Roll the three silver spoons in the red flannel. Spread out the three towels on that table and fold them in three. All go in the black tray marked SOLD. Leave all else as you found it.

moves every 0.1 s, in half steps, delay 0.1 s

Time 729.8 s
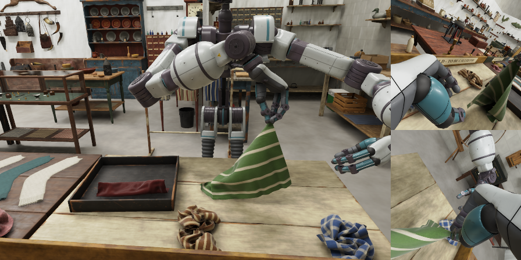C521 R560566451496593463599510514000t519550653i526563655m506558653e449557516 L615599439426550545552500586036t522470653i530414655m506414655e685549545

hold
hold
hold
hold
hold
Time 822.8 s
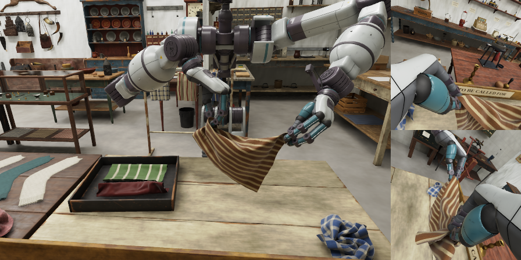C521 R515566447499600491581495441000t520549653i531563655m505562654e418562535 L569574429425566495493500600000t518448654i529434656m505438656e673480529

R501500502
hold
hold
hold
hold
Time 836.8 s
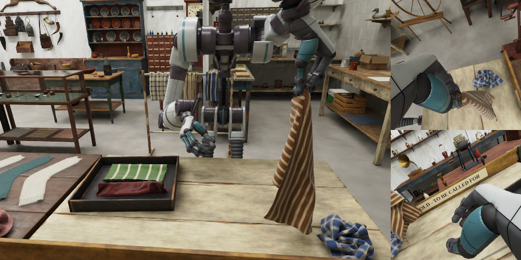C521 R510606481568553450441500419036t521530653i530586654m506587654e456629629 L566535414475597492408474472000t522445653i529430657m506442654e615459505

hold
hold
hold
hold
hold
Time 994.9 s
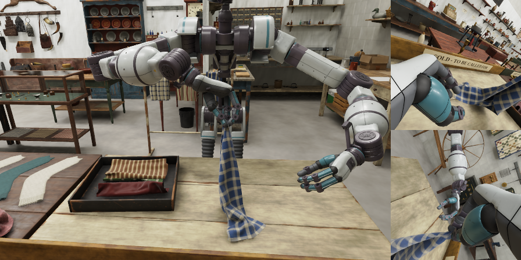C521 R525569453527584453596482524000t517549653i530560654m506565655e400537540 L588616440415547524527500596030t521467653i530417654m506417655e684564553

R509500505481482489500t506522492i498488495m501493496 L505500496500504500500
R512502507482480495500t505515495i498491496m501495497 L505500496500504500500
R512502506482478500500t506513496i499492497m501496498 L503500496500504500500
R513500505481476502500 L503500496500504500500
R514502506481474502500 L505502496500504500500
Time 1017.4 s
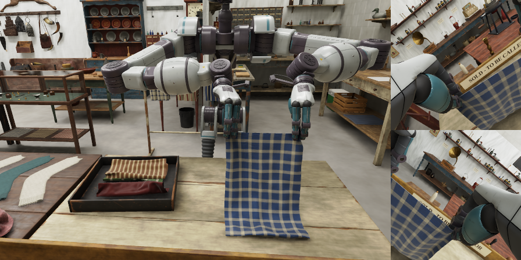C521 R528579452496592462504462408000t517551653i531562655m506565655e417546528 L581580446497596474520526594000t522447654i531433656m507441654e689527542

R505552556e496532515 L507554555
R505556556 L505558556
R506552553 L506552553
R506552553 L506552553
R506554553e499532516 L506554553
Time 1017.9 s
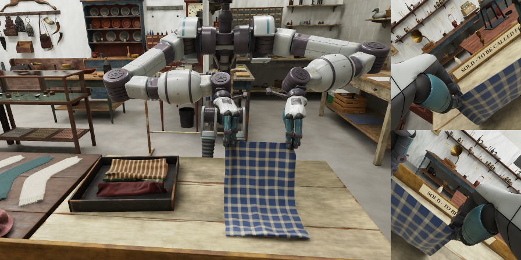C521 R530594466496592462504462408000t517551653i531562655m506565655e416556533 L582595461497597474520526594000t522447654i531433656m507441654e693532550

R505550551e501528515 L505550551
R504548549e501530515 L504548549
R504548549e502532517 L505546547
R505544547e503530516 L505546547
R507542546e503530516 L504544545
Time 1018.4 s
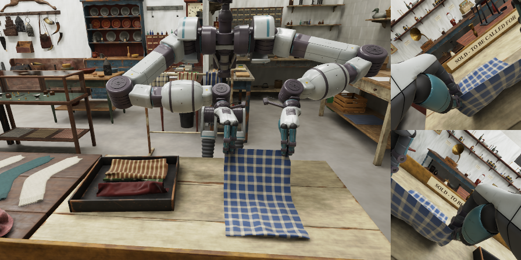C521 R531608480496592462504462407000t517551653i531562655m506565655e417565538 L584609475497597474520526594000t522447654i531433656m507441654e696536556

R505544547e503532516 L505546547
R505546547e504532518 L505546547
R504542545e504528518 L504542545
R503542543e504526518 L505540542
R503542543e504528518 L505542542
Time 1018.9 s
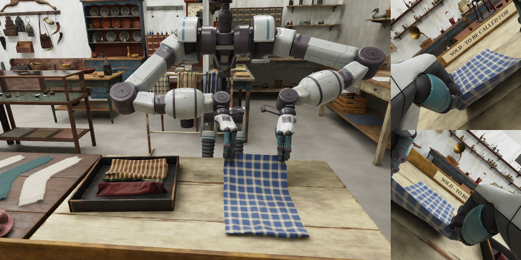C521 R532620493496592462504462407000t517551653i531562655m506565655e418573542 L585620487497597474520526594000t522447654i531433656m507441654e698540561

R504538540e505526515 L504538540
R503536538e505526515 L503536538
R504532536e503524516 L502534537
R503530534e505522515 L503530534
R502526532e504518513 L502526532499500498500
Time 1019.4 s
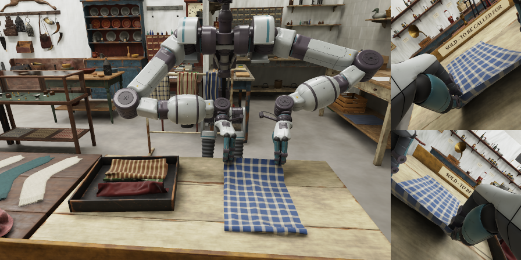C521 R534630504496593462504462407000t517551653i531562655m506565655e419580547 L586631498497597474520526595000t522447654i531433656m507441654e698543565

R502526532e504518513 L502528532
R504526531e504518513 L504526531
R503524530e503518512 L503524530
R502522528e503516512 L502520528
R501520526e503516512 L501520526
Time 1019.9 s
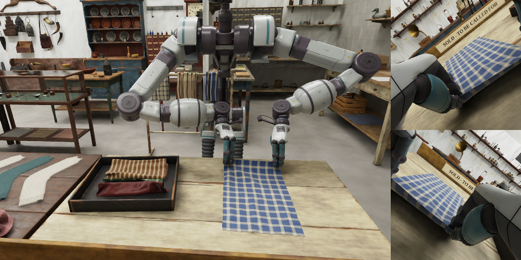C521 R534637512496593462504462407000t517551653i531562655m506565655e421585550 L587637506498596474520526594000t522447654i531433656m507441654e699546567

R503514521e504512509 L503516521
R502512517e503510507 L502514517
R500506509 L502506508
hold
R500500500
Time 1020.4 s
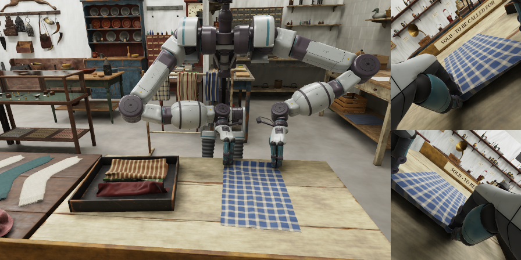C521 R535640517496593462504462407000t517551653i531562655m506565655e422588553 L587641511497597474520526594000t522447654i531433656m507441654e699547569

hold
Rt505512496 Lt502474490i498518493m500506497
R499502503t505502499i499501500m500504500 L501500502t501488495i499507496m499496499
R498502505t504484500i499517502m500514499 L503500505t500513500i499484501m499479502
R497502508t505474501i499529501m500528501 L504502509t500528500i499480499m500464503
R496500511t503470500i499532498m500523500 L506502508t501529500i499475499m500471500
R493498512t500480500i499520498m500517500 L510500511t500525500i500482499
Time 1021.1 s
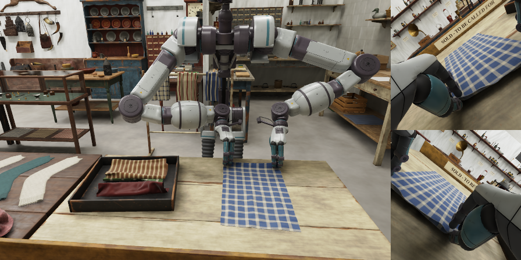C521 R535641518495593462504463407007t520544653i530570656m506573654e422589553 L588641512498597474520526594002t522450653i530426656m505429655e699547569

R487498515i500509499m500507499 L515498513503500501500t499512499i500490499m500493498
R481498520 L523498515504500500500i500497500m500497500
R476498523t500496500e477492513 L528496516506500499500
R473496522e475488512 L531494514508500498500
R475494521t500499499e476490514 L528492513509500500500
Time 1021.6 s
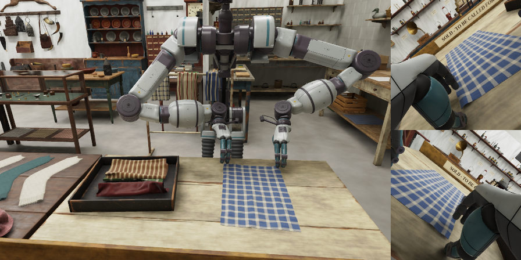C521 R531640522496593463504463407055t521520653i530596655m506596654e418588557 L592641516498597476520524595055t521480653i530404654m506404654e702542574

R479494517t500501500e479492512 L523492511507500501500
R486492509 L514492506506500499500
R493486499502500499500 L505488497506500499500
R496484491t500501500 L501484488
R497478479503500501500 L496476478504502498500
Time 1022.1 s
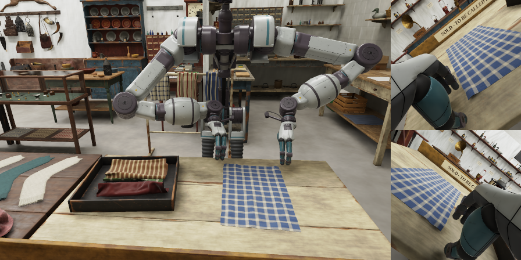C521 R526638527496593463504463407056t521519653i530596655m506596654e413586559 L598639518498599483520517596055t521480653i530404655m506404654e705536578

R497472470504500500500 L495472471
R496466464506500499500e491470478 L492466466504500500500
R495464462506500499500e490468476 L493464463504500500500
R495460458506500499500e491468478 L492460460
R494462456506500499500e490468480 L492462460502502499500
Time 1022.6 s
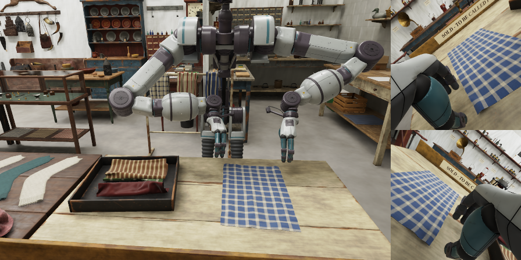C521 R525630519496594467504467406055t522520653i530596655m506596654e411580555 L597631511499599487521513597055t521480653i530404655m506404654e705533576

R495464458506500499500e490468480 L492464461
R495466462504500500500e494470483 L493468463503500501500
R496472469504500500500e496476487 L494472470503500501500
R499478476e497480488 L496478478502500499500
R499490489e497492495 L498488487
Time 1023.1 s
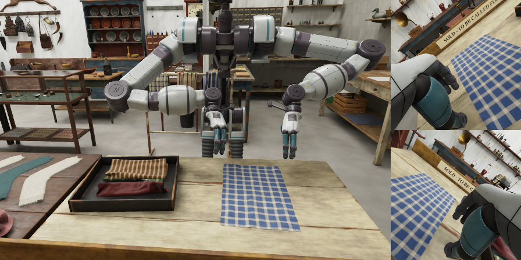C521 R523621509497596472504472404055t522520653i530596655m506596654e408571550 L594621501498599489522511597055t521480653i530404655m506404654e704532573

R500494496
hold
hold
R502502486502500499500 L495504485502500499500
R503506470506500499500 L490506469
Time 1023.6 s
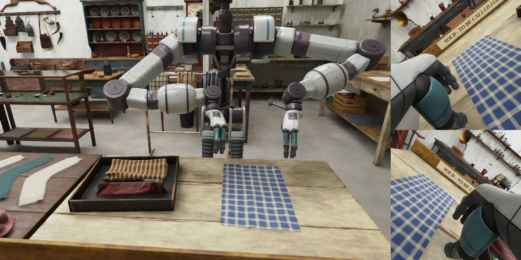C521 R523619507497596472504472404055t522520653i530596655m506596654e408570549 L594620499499599489522511597055t521480653i530404655m506404654e703531572

R503508456506500499500 L488506457504502500500e485508465
R503506452506500499500 L488508452e483506461
R503508447508500498500e505482482 L485508447504500500500
R503508443508500498500e506480481 L485508445506500499500
R504508440508500498500e509484482 L483508442506502499500
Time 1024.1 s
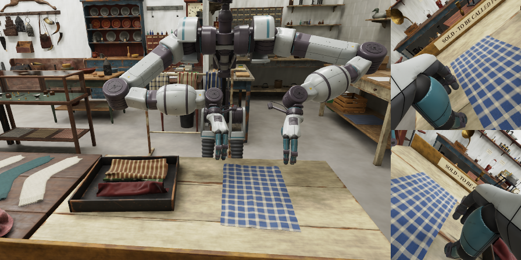C521 R524621496497598478504478402055t522520653i530596655m506596654e409568546 L591622488499600493523507597055t521480653i530404655m506404654e699534562

R506508439508500498500e511488481 L482508440504502500500
R506510439508500498500e513488480 L484510439504500500500
R506510439508500498500e515488480 L484510439504500500500
R504510440508500498500 L485512441
R505512442508500498500 L484512443502500499500
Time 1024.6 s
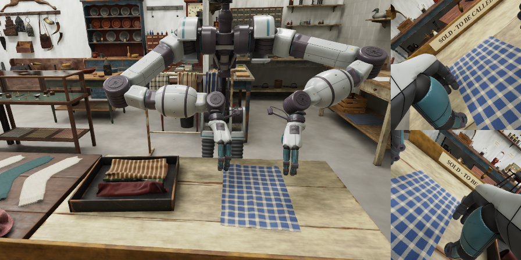C521 R526624480498599486503486401055t522520653i530596655m506596654e413564540 L586625472500600499524501597055t521480653i530404655m506404654e692538550

R506512448506500499500 L484510450502500499500
R504514454506500499500 L486512453
R503516456506500499500e514494484 L491518458
R504520458504500498500e516494483 L490520461
R504524458504500498500 L491524462
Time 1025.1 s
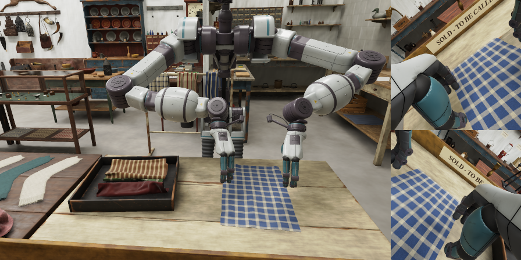C521 R527627467499600493503493400055t522520653i530596655m506596654e418563535 L582628460500600501524499597055t521480653i530404655m506404654e685541540

R503528461504500500500 L491528462
R505528464504500500500 L492530466
R504528467504500498500 L492528470
R502522472502500499500 L494522474
R503516479502500499500 L495518480e486504485
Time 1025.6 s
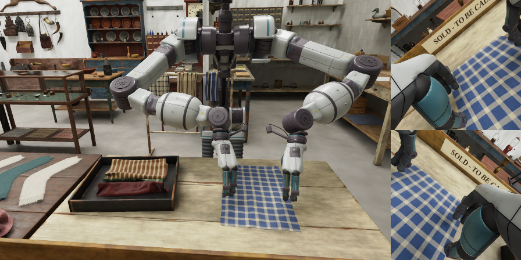C521 R528635456499600499503499400055t522520653i530596655m506596654e423564532 L580636449500600501524499597055t521480653i530404655m506404654e679546535

R501510488 L497510490
L498502496
hold
hold
R500506500 L500506500
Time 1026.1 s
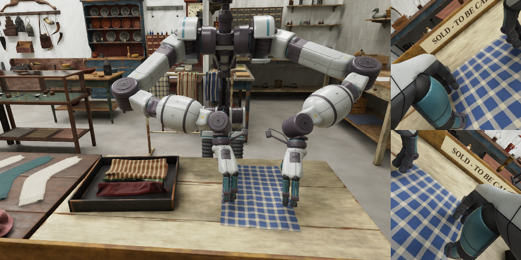C521 R528637453500600499503499400055t522520653i530596655m506596654e425565531 L579638446500600500524500597055t521480653i530404655m506404654e677546533

R501512497 L500514500
R501516497 L498518501
R499516498e504500500 L498518501
R499518498 L500518500
R501516497 L500518500
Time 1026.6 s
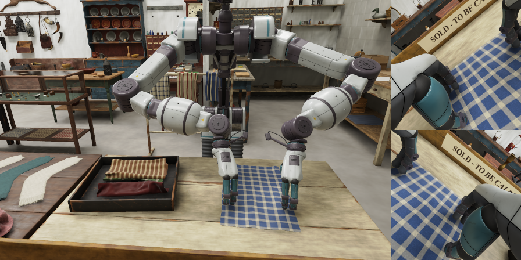C521 R528641453500600500503500400055t522520653i530596655m506596654e425566532 L579641446500600500524500597055t521480653i530404655m506404654e676548532

R500520500 L501520502
R499512498 L500512500
L500506500
R500504500
hold
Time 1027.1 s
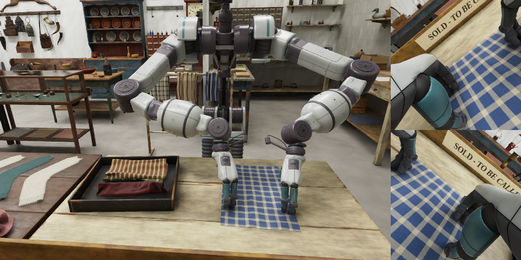C521 R528644452500600499503499400056t522520653i530596655m506596654e426567532 L579645446500600500524500597055t521480653i530404655m506405654e675550533

hold
Rt500503500i500496500m500497500 Lt500496500i500504500m500503500
Rt500507500i500493500m500493500 Lt500492500i500507500m500506500
Rt500510500i500489500m500490500 Lt500489500i500510500m500510500
Rt500512500i500488500m500489500 Lt501489500i500512500m500511500
Rt500511500i500494500m500494500 Lt501494501i500504500m500506501
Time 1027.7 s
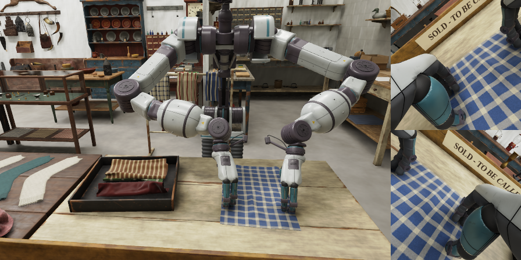C521 R528644452500600500503500400046t521524653i530590655m506590654e426567532 L578645446500600500524500597044t521474653i530410655m506410654e675550533

Rt500509500i500494500m500495500 Lt501493499i500506499m500502500
Rt500504500m500496500 Lt501484496i500512497m500505498
Rt501500499i500498499m500499500 Lt502477493i500517495m500508497
Rt501509498i500493498m500497499
Rt502517496i500489497m500495499 Lt501489497i500508498m500505499
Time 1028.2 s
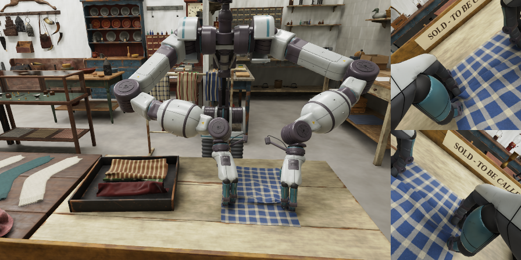C521 R528644452500600500503500400028t521533653i530580654m506581654e426567532 L579645446500600500524500597007t523452649i530428651m506422652e675550533

Rt502518495i500489497m500495498 Lt500497500i500503500
Rt501511497m500496499 Lt500500501i500502501m500501501
Rt500501500i500498500 Lt500502501i500500501
Rt499495502i500502501m500501501 Lt499504502i500499501m500500501
Rt499494503i500503502 Lt499505502m500500501
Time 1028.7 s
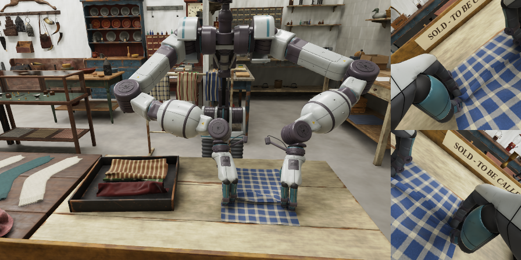C521 R528644452500600499503499400004t523548650i530570652m506576653e426567532 L579645446500600500524500597003t523450649i530430652m506425653e675550533

Rt499494502m500501501 Lt499506502i500498501
Ri500502501 Lt499505502i500498501m500500501
Rt500497501i500501501 Lt500504502
Rt500497501i500501501 Lt500504501i500498501
Rm500500501 L500504500t500503501
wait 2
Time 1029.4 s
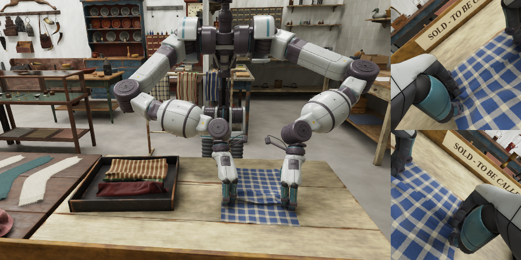C521 R528644452500600499503499400013t521541652i530572654m506577654e426567532 L579645446500600500524500597011t522457652i530427654m506425654e675550533

Rt500500501m500499500 Lt500501500i500500501
Rt501507499i500496499m500497499 Lt501495499i500504499m500503500
Rt502515496i499491497m500494498 Lt501487496i500509497m500505498
Rt502521492i499486495m500492497 Lt502480493i500513495m500508497
Rt502517494m500493498 Li500511496
Ri500489496
hold
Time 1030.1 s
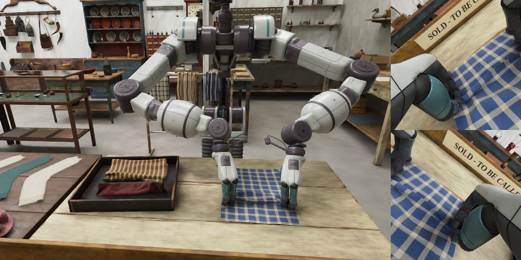C521 R528644452500600499503499400000t522550651i529568653m506570652e426567532 L579645446500600500524500597000t522451651i530432653m506430652e675550533

Rt502515495i500488496m501498500 Lt501485495i499510496m501503499
Ri500487495m501497499 Li499511496
Rt501516494 Lm501504499
Ri499486495m500497499 Lm500504499
Lt501485494i499512496
Lt501484494m500504499
Rt502517494m500497499 Li500513496
Lm500505499
Ri500486495m500497499 Li500513495m500505498
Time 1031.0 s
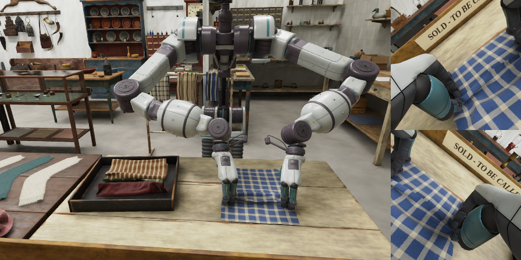C521 R528644452500600499503499400000t522550651i529568654m506567652e426567532 L578645446500600500524500597000t522451651i530432654m506432653e675550533

Rm500496499 Lt501482493
Rt502518493i499485494 Li499513495
hold
R500502500i499485494m500496498 L500502500
R500494500 L500494500
R500484500 L500482500
R499472498 L500470500
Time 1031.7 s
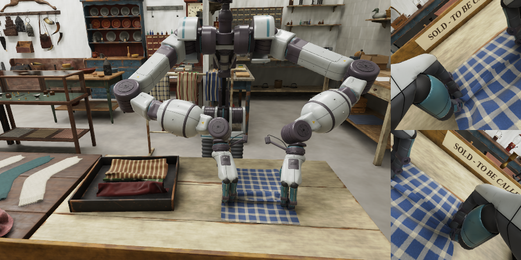C521 R528643452500600499503499400000t522550652i530568654m506566653e426567532 L578644446500600500524500597000t523451651i530432654m506433652e676550533

R500466500 L500464500
R501464502e494478492 L501460502
R499460503 L501456502
R498452501 L499452503
R498448505 L498446505e511472499
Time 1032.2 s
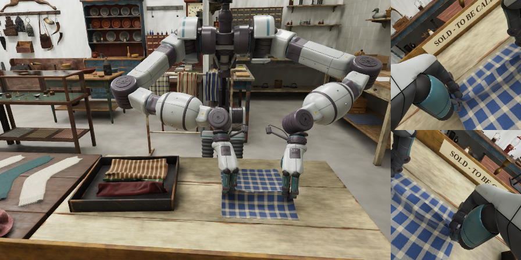C521 R528633452500600499503499400000t522550652i530568654m506566652e424562531 L579633447500600500524500597000t522451651i530432654m506434652e678546533

R499438512 L497436508e512468501
R497430512498500501500 L497430512e513468505
R496422515 L496422515e514466506
R495424518498500501500 L496422515e514468506
R494420516498500501500 L494420514e512468506
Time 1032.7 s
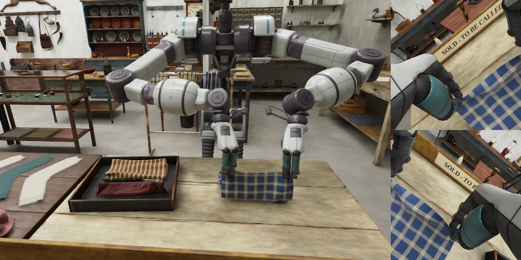C521 R527614456500600498503498400000t522550652i530568654m506566652e420555530 L578615450500600500524500597000t522451651i530432654m506434652e682538535

R494420516498500501500 L492420515e508468503
R493424512496500502500 L491424513e507470501
R491428509 L490428512e505474497
R485428505498500501500 L485428510e501474493
R478430504497498499500 L479430508e494476487
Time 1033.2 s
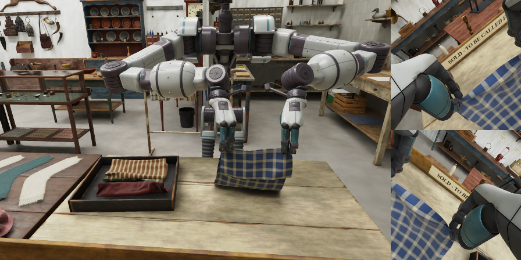C521 R525593459499600494503494400000t522550652i530568654m506566652e416546529 L576594453500600500524500597000t522451651i530432654m506434652e684530535

R469430504 L469430509e486476480
R461430506498498501500 L461430510500498500500e480478472
R454432507498498501500 L453430509500496500500e474478466
R452436506498498501500 L451436508e468478462
R453436503497498499500 L453436508500498500500
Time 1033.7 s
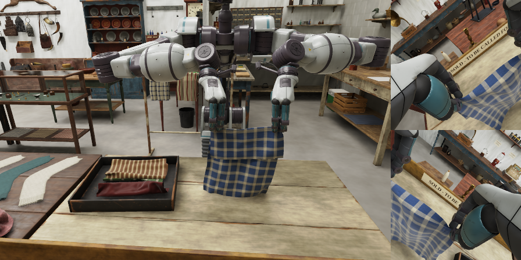C521 R517576461499600492505492400000t522550652i530568654m506566652e408536533 L567577456500600500523500597000t522451651i530432654m506434652e680523529

R456444506497498499500 L455444508
R462456505498498501500 L463456507502498499500
R472464502e477474518 L473462504
R486478503 L484480503
hold
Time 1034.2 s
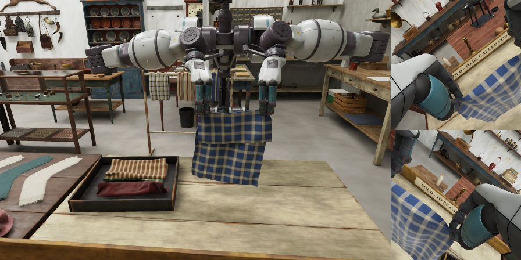C521 R505561462499599489506490401000t522550652i530568654m506566652e399528540 L556562458500600500521500598000t522451651i530432654m506434652e672518521

hold
hold
hold
hold
hold
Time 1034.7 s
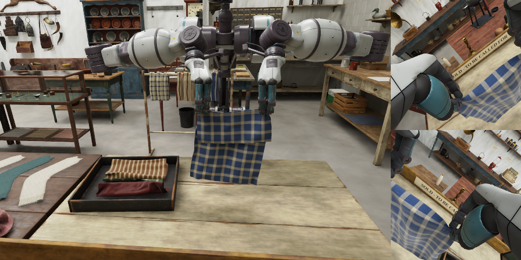C521 R505561462499599490506490401000t522550652i530568654m506566652e399527540 L556562458500600500521500598000t522451651i530432654m506434652e672518521

L499498498
hold
hold
hold
hold
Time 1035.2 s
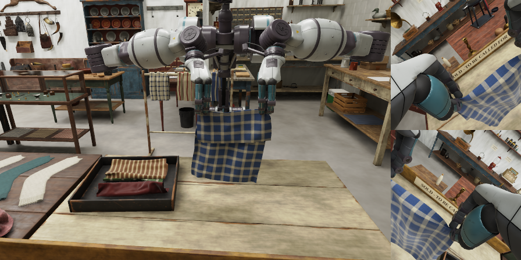C521 R505561462499599490506490401000t522550652i530568654m506566652e399527540 L556561458500600500521500598000t522451651i530432654m506434652e671518521

hold
hold
hold
hold
hold
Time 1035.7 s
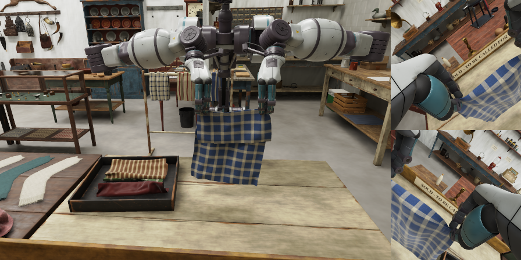C521 R505561462499599490506490401000t522550652i530568654m506566652e399527540 L556561458500600500521500598000t522451651i530432654m506434652e671518521

hold
hold
hold
hold
hold
hold
